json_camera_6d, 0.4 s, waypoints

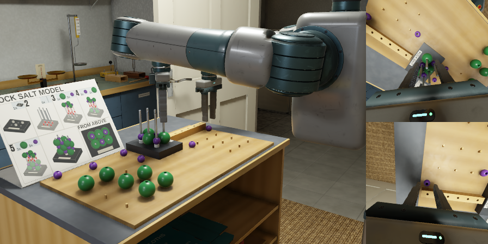R 112 -20 1624, 1 96 28, -63 22 -74, 44. L -72 -19 1370, 1 96 28, 11 27 -96, 55. Base. Camera 502, -2 -96 -27
{"right": {"position": [0.112, -0.020, 1.624], "rotation": [0.773, 0.164, -0.612, -0.634, 0.223, -0.741], "gripper": 0.044}, "left": {"position": [-0.072, -0.019, 1.370], "rotation": [0.994, -0.043, 0.100, 0.108, 0.273, -0.956], "gripper": 0.055}, "base": [0.000, 0.000, 0.000]}

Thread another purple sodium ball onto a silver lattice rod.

{"right": {"position": [0.112, -0.020, 1.624], "rotation": [0.773, 0.164, -0.612, -0.634, 0.222, -0.741], "gripper": 0.044}, "left": {"position": [-0.126, -0.081, 1.338], "rotation": [0.993, -0.052, 0.106, 0.116, 0.274, -0.955], "gripper": 0.055}, "base": [0.000, 0.000, 0.000]}
